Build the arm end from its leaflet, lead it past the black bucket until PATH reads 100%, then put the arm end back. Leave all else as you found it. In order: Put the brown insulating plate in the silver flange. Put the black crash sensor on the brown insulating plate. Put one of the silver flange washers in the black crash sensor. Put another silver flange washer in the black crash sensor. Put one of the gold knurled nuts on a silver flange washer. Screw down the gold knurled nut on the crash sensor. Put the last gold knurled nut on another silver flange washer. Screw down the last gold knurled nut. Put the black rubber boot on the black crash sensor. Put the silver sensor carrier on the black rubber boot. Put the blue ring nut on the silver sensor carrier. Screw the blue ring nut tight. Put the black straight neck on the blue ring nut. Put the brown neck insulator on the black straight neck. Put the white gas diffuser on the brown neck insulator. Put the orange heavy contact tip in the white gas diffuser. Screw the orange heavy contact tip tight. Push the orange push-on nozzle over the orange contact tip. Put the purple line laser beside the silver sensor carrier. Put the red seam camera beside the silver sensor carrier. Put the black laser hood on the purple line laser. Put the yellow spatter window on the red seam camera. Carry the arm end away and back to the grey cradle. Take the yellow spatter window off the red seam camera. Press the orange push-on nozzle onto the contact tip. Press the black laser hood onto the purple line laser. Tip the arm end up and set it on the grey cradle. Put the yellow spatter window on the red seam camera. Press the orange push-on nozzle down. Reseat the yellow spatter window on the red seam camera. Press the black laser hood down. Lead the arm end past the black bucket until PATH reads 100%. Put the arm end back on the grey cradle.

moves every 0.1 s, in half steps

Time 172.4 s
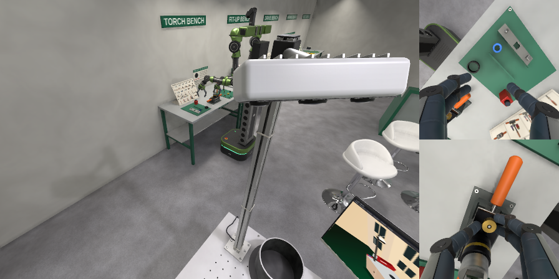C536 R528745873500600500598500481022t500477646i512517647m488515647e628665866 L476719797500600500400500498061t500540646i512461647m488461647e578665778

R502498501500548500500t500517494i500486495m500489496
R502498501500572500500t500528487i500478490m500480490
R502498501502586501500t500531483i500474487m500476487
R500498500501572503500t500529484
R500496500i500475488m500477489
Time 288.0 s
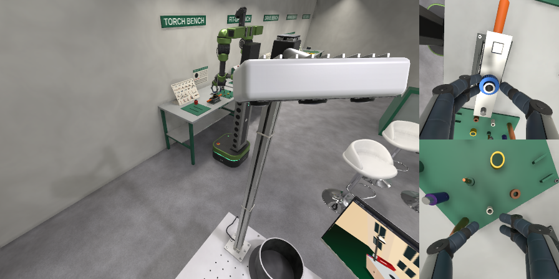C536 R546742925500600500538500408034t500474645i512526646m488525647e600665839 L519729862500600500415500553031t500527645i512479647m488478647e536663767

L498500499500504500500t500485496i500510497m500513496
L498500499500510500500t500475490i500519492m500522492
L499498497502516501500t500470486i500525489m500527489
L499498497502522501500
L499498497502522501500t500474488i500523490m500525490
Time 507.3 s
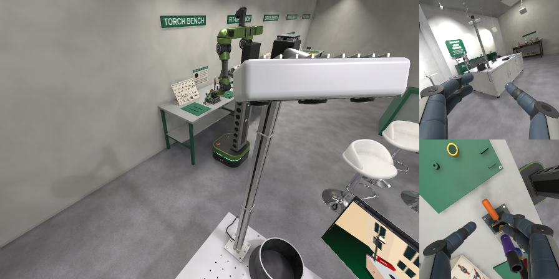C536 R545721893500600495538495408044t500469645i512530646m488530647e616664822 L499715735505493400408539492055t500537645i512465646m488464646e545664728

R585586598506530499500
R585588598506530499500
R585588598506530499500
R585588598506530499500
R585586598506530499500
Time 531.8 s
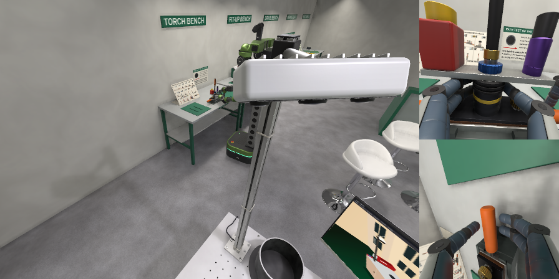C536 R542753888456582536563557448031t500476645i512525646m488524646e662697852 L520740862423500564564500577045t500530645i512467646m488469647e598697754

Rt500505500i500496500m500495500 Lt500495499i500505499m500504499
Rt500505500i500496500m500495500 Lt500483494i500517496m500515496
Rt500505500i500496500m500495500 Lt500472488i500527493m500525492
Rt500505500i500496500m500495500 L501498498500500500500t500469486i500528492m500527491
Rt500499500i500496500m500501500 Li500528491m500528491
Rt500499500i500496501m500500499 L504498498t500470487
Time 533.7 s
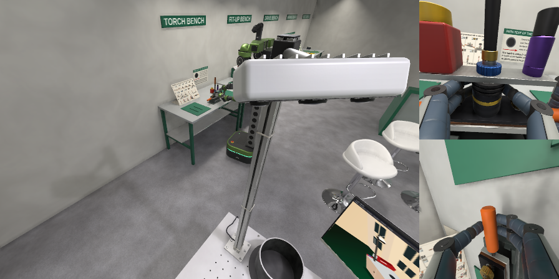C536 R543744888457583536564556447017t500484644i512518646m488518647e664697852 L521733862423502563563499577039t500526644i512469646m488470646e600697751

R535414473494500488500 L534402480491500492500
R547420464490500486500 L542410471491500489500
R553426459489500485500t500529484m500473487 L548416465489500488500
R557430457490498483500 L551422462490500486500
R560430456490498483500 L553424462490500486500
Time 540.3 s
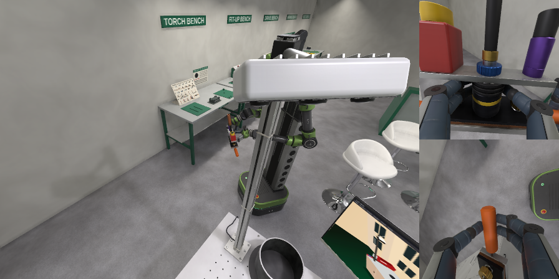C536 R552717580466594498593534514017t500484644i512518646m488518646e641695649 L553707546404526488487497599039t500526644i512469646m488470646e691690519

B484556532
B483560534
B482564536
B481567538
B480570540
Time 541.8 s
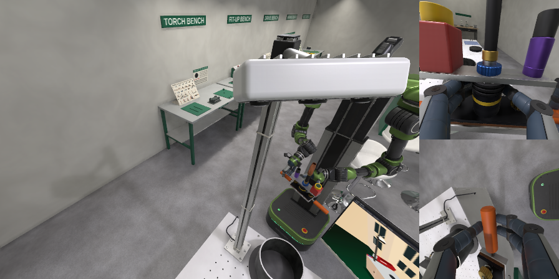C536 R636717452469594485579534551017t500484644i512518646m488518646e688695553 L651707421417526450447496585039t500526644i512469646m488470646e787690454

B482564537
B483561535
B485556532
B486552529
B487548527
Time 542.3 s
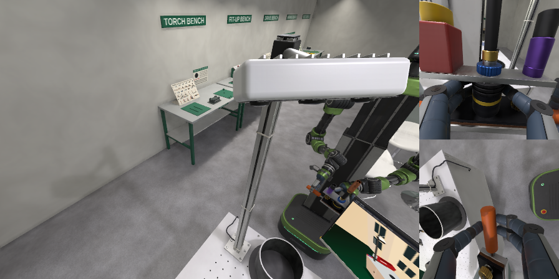C536 R668717425471594481573534560017t500484644i512518646m488518646e708695530 L686707395424526441438496578039t500526644i512469646m488470646e819690444

B488543525
B490538522
B492532518
B493527514
B495520511
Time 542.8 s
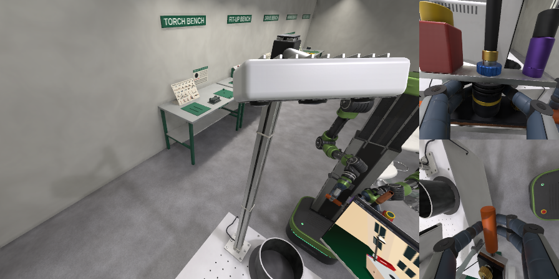C536 R688717410472594479568534564017t500484644i512518646m488518646e722695517 L708707382428526436433496574039t500526644i512469646m488470646e839690439

B496514508
B498508505
hold
hold
hold
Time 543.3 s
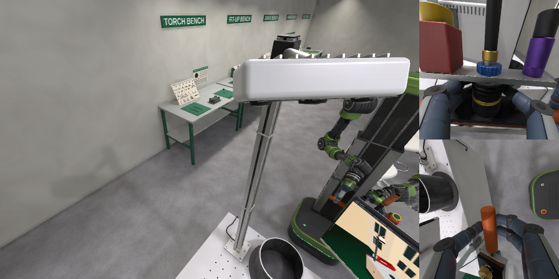C536 R691717408473594479568534565017t500484644i512518646m488518646e725695514 L712707381429526435432496573039t500526644i512469646m488470646e843690439

hold
hold
hold
R503524502 L503520502
R502554501 L502548504
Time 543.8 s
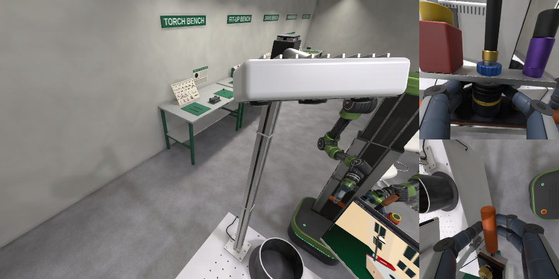C536 R691719408473594479568534565017t500484644i512518646m488517646e725695514 L712708380429526435432496573039t500526644i512469646m488470646e843690439

R501588503 L502582504
R502606501 L502602504
R502618501502500497500 L502612501505500496500
R502620501507500493500 L501618498507500493500
R500620500514500487500 L499620497514500487500
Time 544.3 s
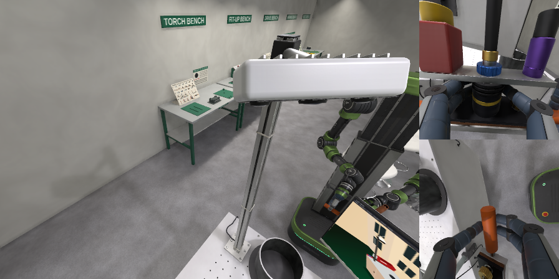C536 R691739408474595481568532566017t500484645i512518646m488518646e726694517 L712729380429529435432496573039t500526644i512469646m488470646e840691438

R500620500517500485500 L498620496517500485500
R498620499520500485500 L496620495520500485500
R498620499521498483500 L496620495521500483500
R499620497521498483500 L498620496521500483500
R499618497521500483500 L499620494523500482500
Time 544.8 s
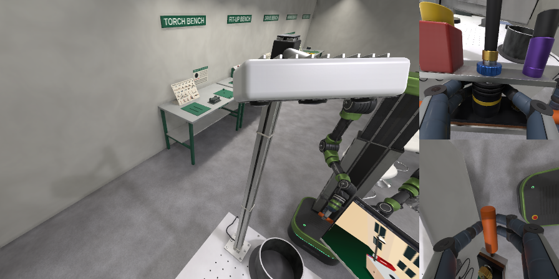C536 R691763407485599494570515569017t500483645i512517646m488517646e726696508 L710754378433544440431494572039t500526644i512469646m488470646e831694435

R499618497521500483500 L499622494523500482500
R498618499521500483500 L496622495524500483500
R498620499523500482500 L496622495523500484500
R497618498520500482500 L496620495521500483500
R497616498520500482500 L498616496521500483500
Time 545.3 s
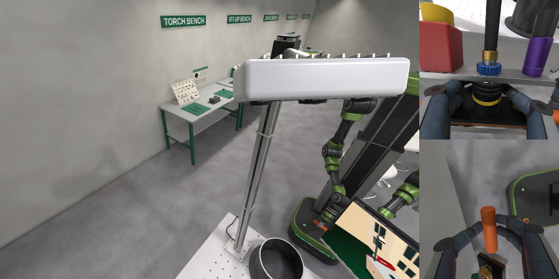C536 R690786407496600509571496570017t500483645i512517646m488517646e724697494 L709779377440560447430492571039t500526644i512469646m488470646e818697429

R498610496519500484500 L498612496520500485500
R498596499516500487500 L499596497519500486500
R500576500512500489500 L501574498515500489500
R500548500507500493500 L502544501
hold
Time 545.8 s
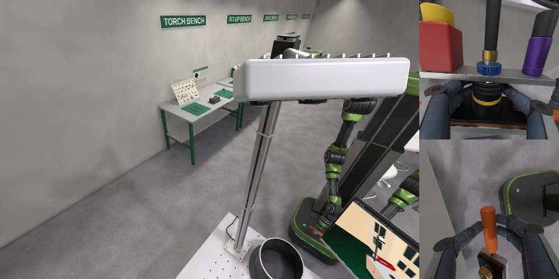C536 R690802406505598518570484569017t500483645i512517645m488517646e720696479 L709797376445570454429491570039t500526644i512469646m488470646e804697421

hold
hold
hold
hold
B501500500
B508502500
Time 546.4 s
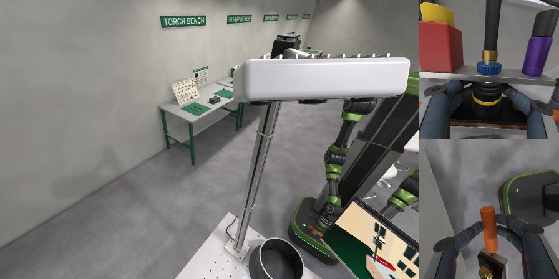C536 R690802406505598518570483569017t500483645i512517645m488517646e719696477 L709798376446570454429491570039t500526644i512469646m488470646e802697420

B521505500
B533507500
B537507500
B531506500
B518504500
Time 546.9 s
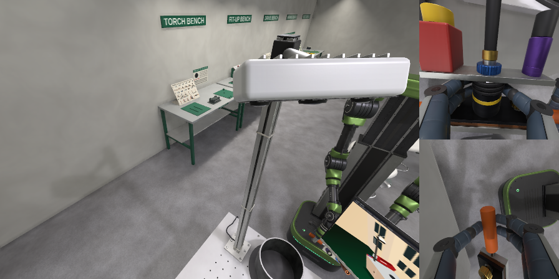C536 R683803393505598519570483569017t500483645i512517645m488517646e712696464 L702798362446570454429490570039t500526644i512469646m488470646e796697407

L506486512499500502500 B505499500
R507492515499500502500 B498491500
B497482500
B499474500
B501467500
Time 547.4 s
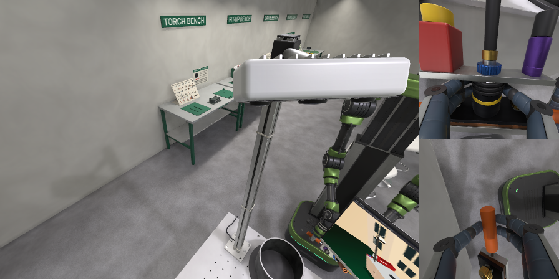C536 R679802397504598518570484570017t500483645i512517645m488517646e707696468 L698797367445570454429490569039t500526644i512469646m488470646e791697410

B501460500
B501453500
L505490506 B500447500
L506488509 B500442500
B499438500
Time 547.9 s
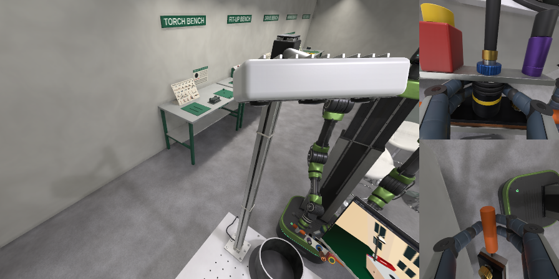C536 R659802411505598519570483569017t500483645i512517645m488517646e688696483 L678798381446570454429490569039t500526644i512469646m488470646e772697425

B500433500
B500430500
R499500502 B500427500
B500426500
B500425500
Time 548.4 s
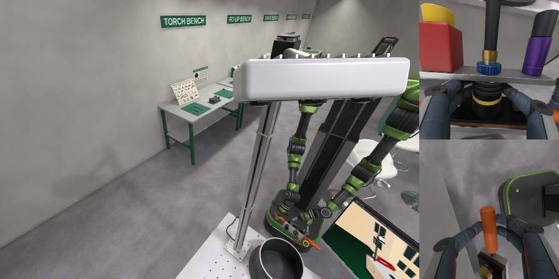C536 R631802434505598519570483569017t500483645i512517645m488517646e660696505 L650798403446570454429491569039t500526644i512469646m488470646e744697448

B500426500
B500427499
B500429499
B500431500
B500435500
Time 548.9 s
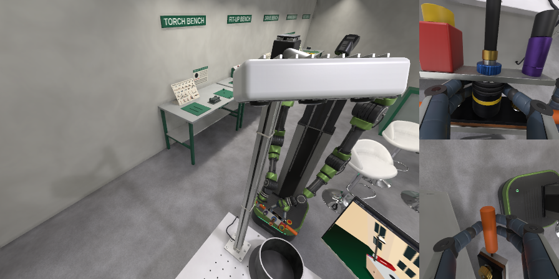C536 R602802458505598519570483569017t500483645i512517645m488517646e631696528 L621798427446570454429491569039t500526644i512469646m488470646e715697471

B500440500
B500446500
B500451500
B500458500
B500465500
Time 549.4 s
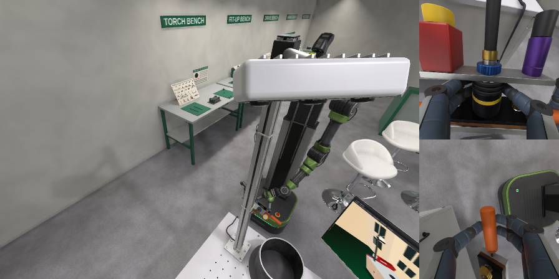C536 R581802475505598519570483569017t500483645i512517645m488517646e610696545 L600798444446570454429491570039t500526644i512469646m488470646e694697488

B500472500
B500479500
B500488500
B499494500
B494491500
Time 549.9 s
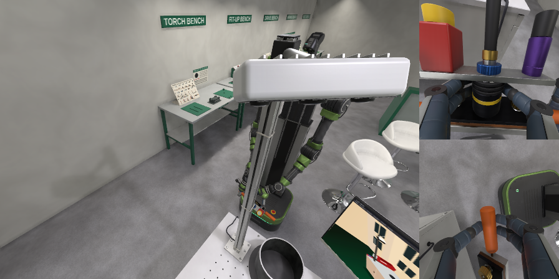C536 R574802481505598519570483569017t500483645i512517645m488517646e603696551 L592798450446570454429491570039t500526644i512469646m488470646e686697494

B486480500
B478466500
B471456500
B467450500
B466449500
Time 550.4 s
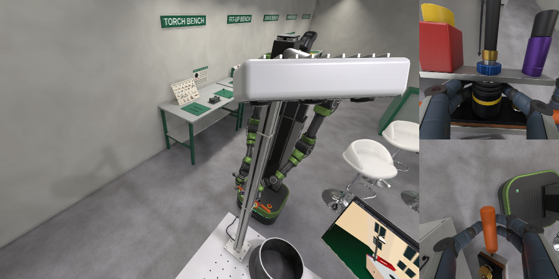C536 R568802500505598519570483569017t500483645i512517645m488517646e597696572 L587798470446570454429491570039t500526644i512469646m488470646e681697514

B469453500
B474461500
B482473500
B491486500
hold
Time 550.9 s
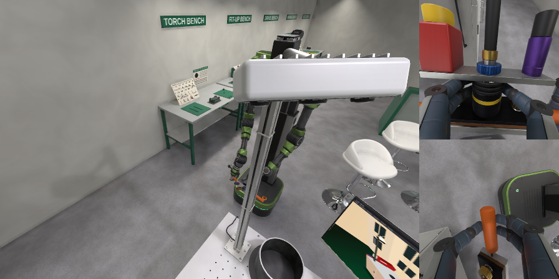C536 R561802521505598518570483569017t500483645i512517645m488517646e590696591 L580797490446570453429491569039t500526644i512469646m488470646e674697534

hold
hold
hold
hold
hold
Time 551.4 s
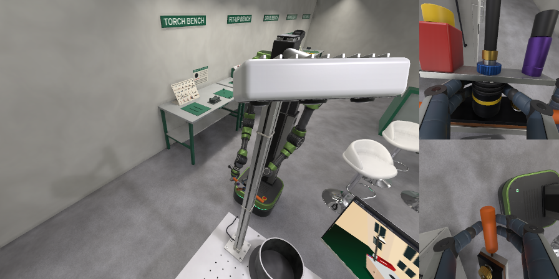C536 R562802520505598519570483569017t500483645i512517645m488517646e591696591 L580798489446570454429491570039t500526644i512469646m488470646e674697533

hold
hold
hold
R498472499496500502500 L502462501496500502500
R497442498494500505500 L500432500494500505500
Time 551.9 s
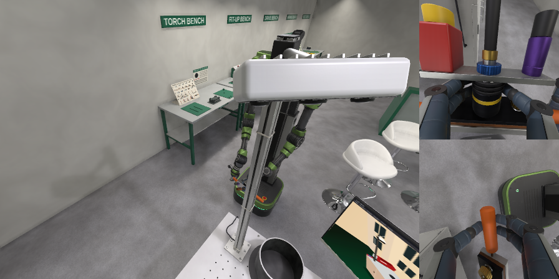C536 R562802520505598519570483569017t500483645i512517645m488517646e591696591 L580797489446570454429491569039t500526644i512469646m488470646e674697534

R493404495489500509500 L495392497489500509500
R491380492485500511500 L493366495485500514500
R488362489483500515500 L491346492481500516500
R487354486481500516500 L490336490481502516500
R487350486481502516500 L490332490480502515500
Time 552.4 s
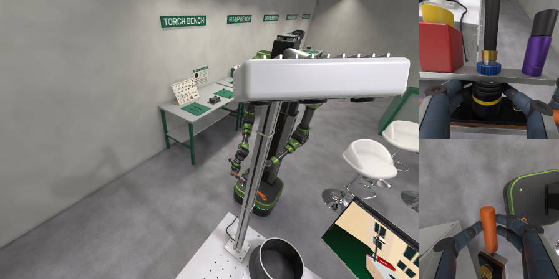C536 R560781518498600510571495571017t500483645i512517645m488517646e594697604 L579775488441562448429492570039t500526644i512469646m488470646e688697542

R486348488481502516500 L490330490479502517500
R486346488481502516500 L490330490479500517500
R485346487481500516500 L490330490479500517500
R486348488483500515500 L490332490480500518500
R486348485483500515500 L490332490480502518500
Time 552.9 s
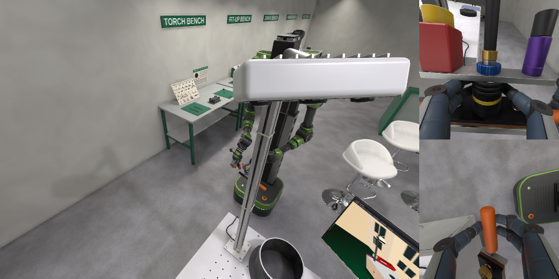C536 R556753515488599498571510570017t500483645i512517645m488517646e596697612 L576745485436549441430493571039t500526644i512469646m488470646e697696547

R487348486483500515500 L490334490480502518500
R486348485480500515500 L490334490480502515500
R486348485480502515500 L490334490480500515500
R485348487480502515500 L491334492480500515500
R485348487481502516500 L491334492479500517500
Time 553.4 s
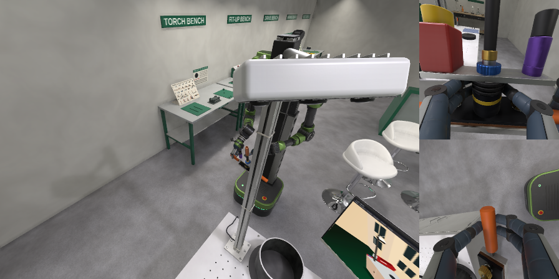C536 R553725511478597486569525568017t500483645i512517645m488517646e596697613 L574716483431536437431495572039t500526644i512469646m488470646e700695548

R486350488481500516500 L491334492479500517500
R487350486481500516500 L491334492479500517500
R487352486483500515500 L491336492480502515500
R487356486483500515500 L491344492480502515500
R486364488484500513500 L493352493483502515500
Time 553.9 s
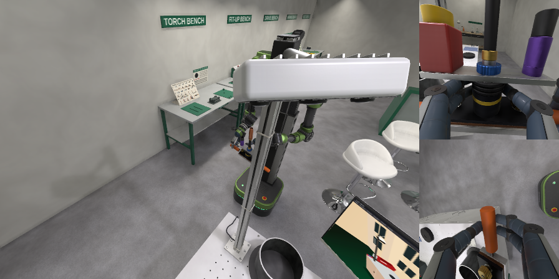C536 R550697508469592475566540564017t500483645i512517645m488517646e595697606 L571687481428521433432497573039t500526644i512469646m488470646e697696547

R490384490485500511500 L495372494484500513500
R491406492489500509500 L495394497488500511500
R495438497491502506500 L498428499
hold
R501484503 L502476504
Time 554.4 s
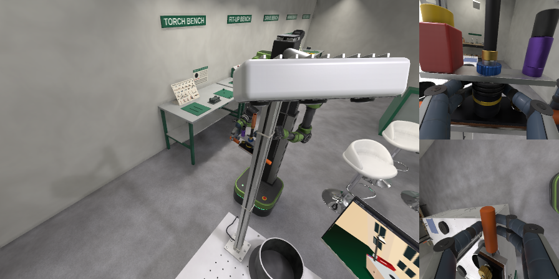C536 R548680506464588468564548560017t500483645i512517645m488517646e593697597 L570669479427511432432498573039t500526644i512469646m488470646e692697544

L502486504497500501500
R502496504500500500500
hold
hold
B502496500
